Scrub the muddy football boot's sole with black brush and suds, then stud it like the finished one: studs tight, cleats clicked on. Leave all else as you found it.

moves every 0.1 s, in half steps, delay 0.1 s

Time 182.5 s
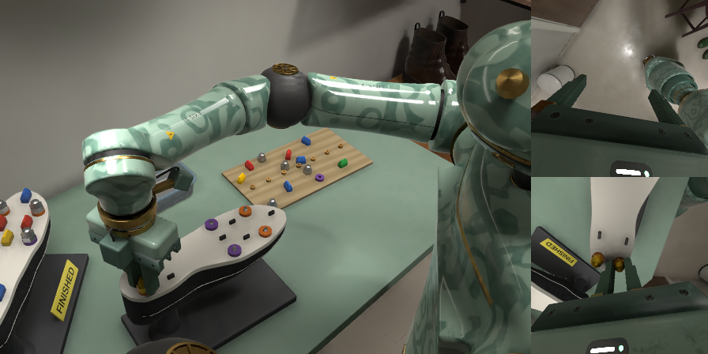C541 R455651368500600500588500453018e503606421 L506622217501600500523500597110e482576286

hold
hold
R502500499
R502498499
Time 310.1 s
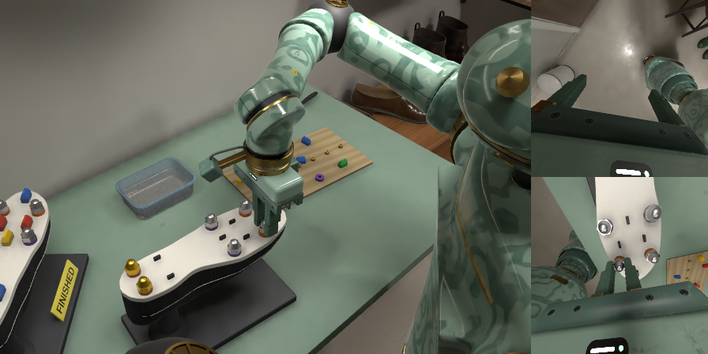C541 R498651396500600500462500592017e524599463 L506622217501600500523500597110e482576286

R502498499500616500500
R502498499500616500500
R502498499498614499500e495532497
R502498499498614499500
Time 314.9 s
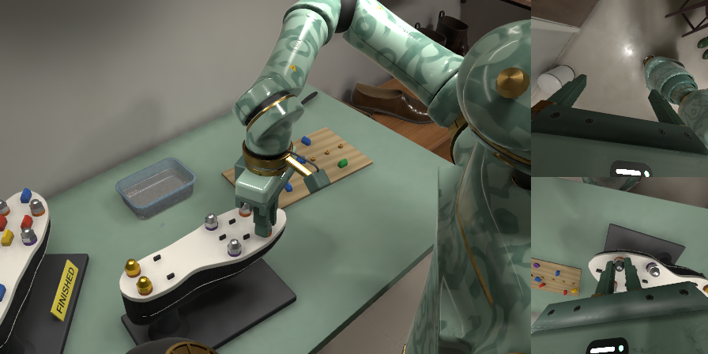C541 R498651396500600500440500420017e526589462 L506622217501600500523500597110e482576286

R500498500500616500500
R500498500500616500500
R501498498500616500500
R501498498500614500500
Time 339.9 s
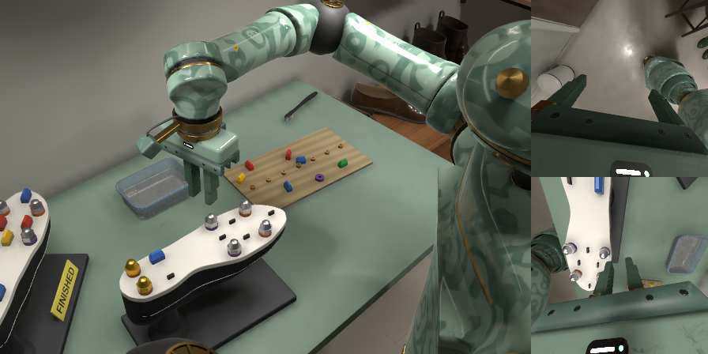C541 R476645411499600500413499550022e525596464 L506622217501600500523500597110e482576286

R558524587500460500500
R554538584501462498500
R552550580501462498500
R550556577501462498500
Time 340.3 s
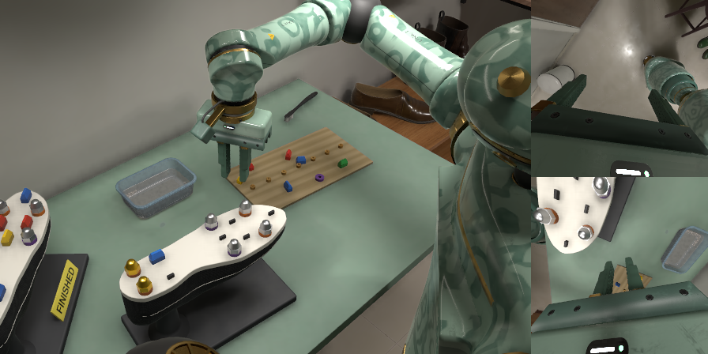C541 R488652429500600500403500523022e541600477 L506622217501600500523500597110e482576286

R548560577502462501500
R548560577502462501500
R549558575500462500500
R549558575500460500500
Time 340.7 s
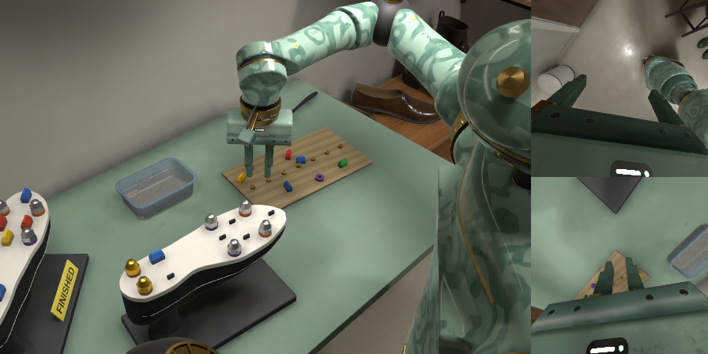C541 R498665445500600500400500495022e558605485 L506622217501600500523500597110e482576286

R549558575502460501500
R549558575502462501500
R545560572501466498500
R540560562501470498500
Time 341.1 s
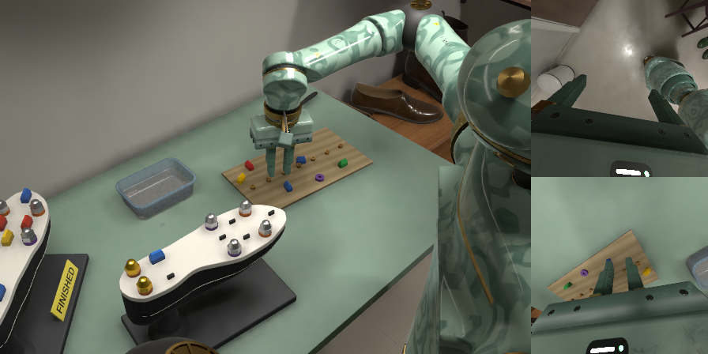C541 R508677460500600500405500468022e573610489 L506622217501600500523500597110e482576286

R525552540502478501500
R513540520
R505522505
R500506500500500500500
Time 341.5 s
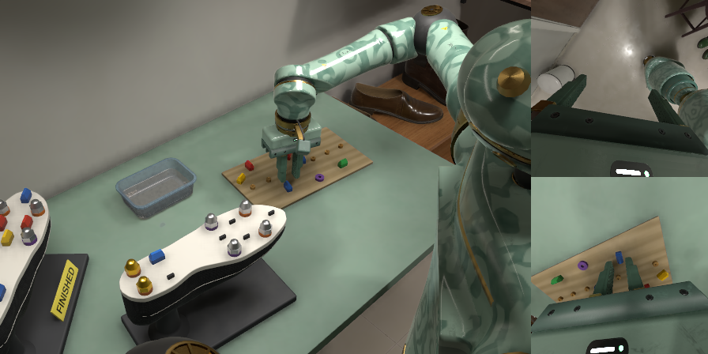C541 R512686466500600500409500459022e577612489 L506622217501600500523500597110e482576286

hold
hold
hold
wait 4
R501510498
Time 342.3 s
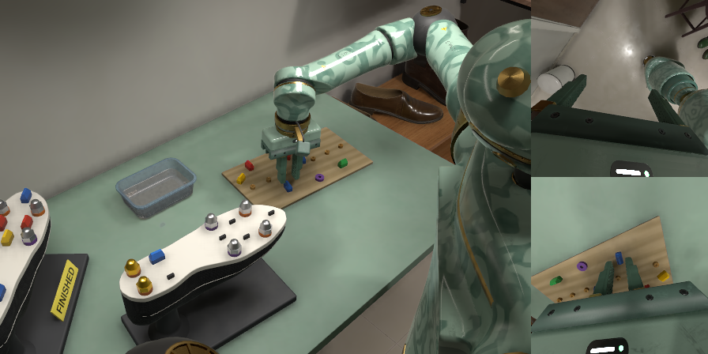C541 R512686466500600500409500459022e577612489 L506622218501600500523500597110e482576286

R501522496
R503528497
R502524499
R502514501
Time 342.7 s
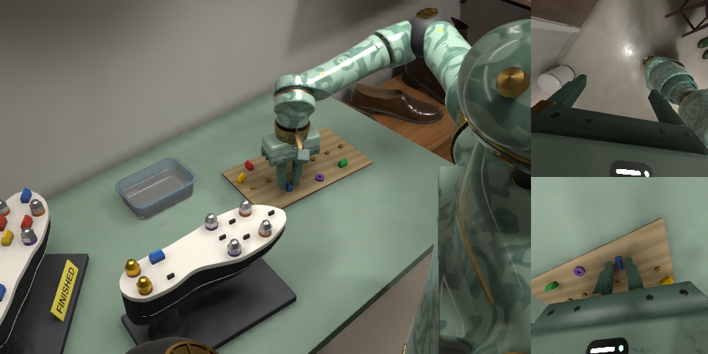C541 R512691465500600500409500459022e576613489 L506622218501600500523500597110e482576286

R500504500
hold
R500498500500498500478
hold
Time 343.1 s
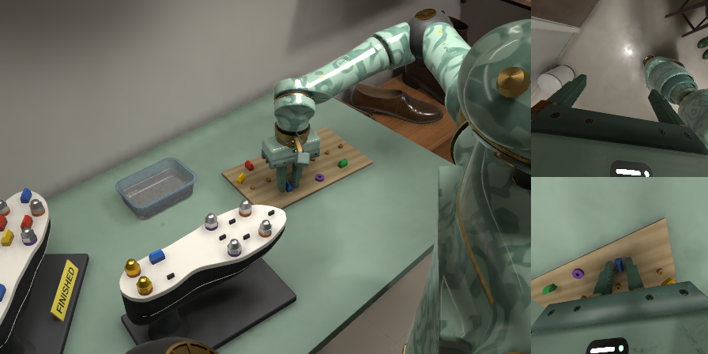C541 R512692465500600500409500458011e576613489 L506622217501600500523500597110e482576286

hold
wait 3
R500486500
R499468498500502500500
R492444483500508500500
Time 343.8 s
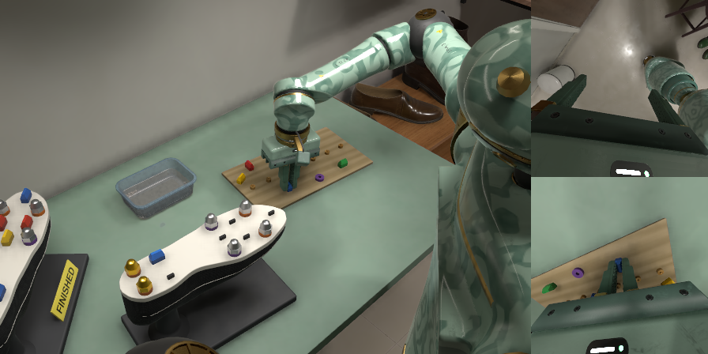C541 R512690465500600500409500458011e576613489 L506622218501600500523500597110e482576286

R484428465500516500500
R475424446500526500500
R468428432500532500500e442474491
R463432426499536498500
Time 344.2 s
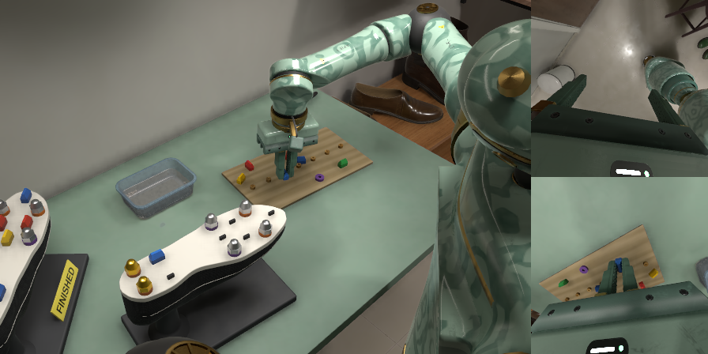C541 R507676457500600500404500472011e569609488 L506622217501600500523500597110e482576286

R461432426498536499500
R464434424498536499500
R464434424500536500500
R463434426500536500500
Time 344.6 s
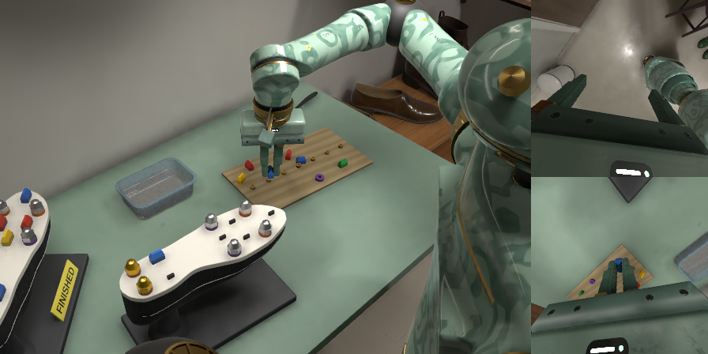C541 R499661441500600500400500498011e554603484 L506622218501600500523500597110e482576286

R461432426500536500500
R464434424498536499500
R462440422498536499500
R458462417500536500500
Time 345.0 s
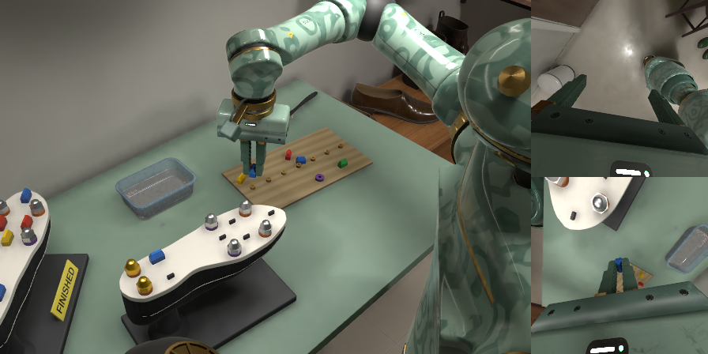C541 R491647425500600500403500524011e539597475 L506622217501600500523500597110e482576286

R453484409500536500500
R452496405499536502500
R452498405499536502500
R452500405499536502500
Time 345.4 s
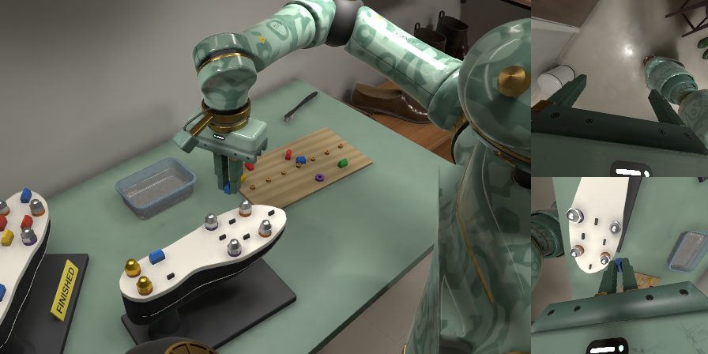C541 R481644406500600500413500549011e522596461 L506622217501600500523500597110e482576286

R452500405500536500500
R452500407498534499500
R452502407498534501500
R454508414499532502500
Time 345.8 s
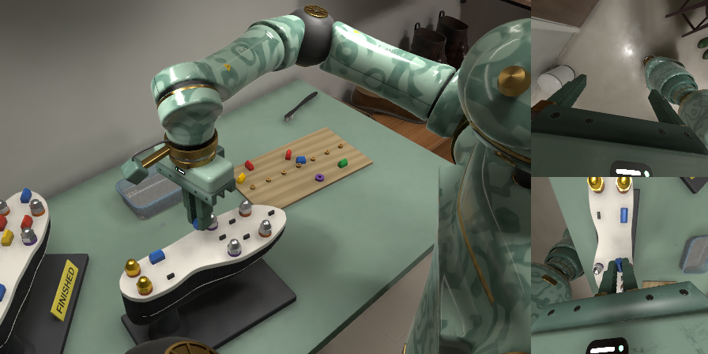C541 R470643386501600500429501570011e511596442 L506622217501600500523500597110e482576286

R461516426499528502500
R475526454499518502500
R488530482499508502500
R496520499499502502500
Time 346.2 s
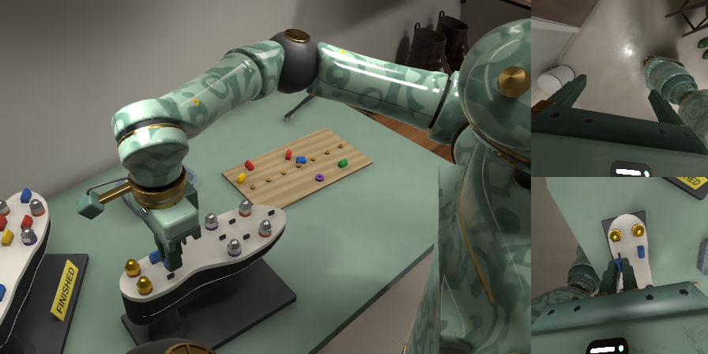C541 R464647373501600500442500581011e506599431 L506622217501600500523500597110e482576286

hold
hold
R502500501
hold
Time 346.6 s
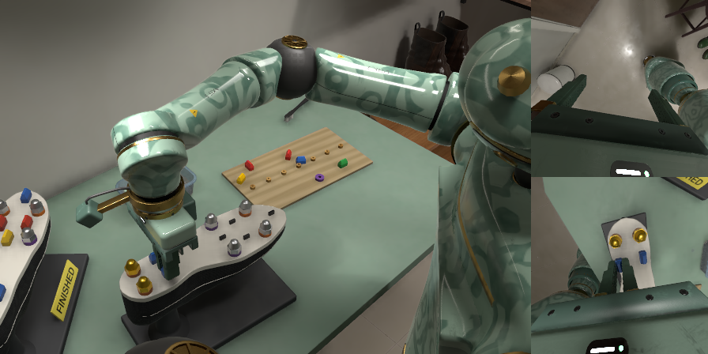C541 R463649373500600500442500581011e506600431 L506622217501600500523500597110e482576286

R501502502
R501506502
R502510501
R500510500
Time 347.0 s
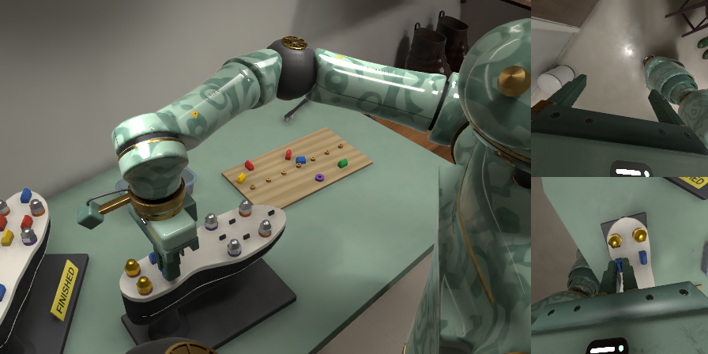C541 R463651373500600500442500581011e506601431 L506622217501600500523500597110e482576286

R500508500
R500506500
R502504501
hold
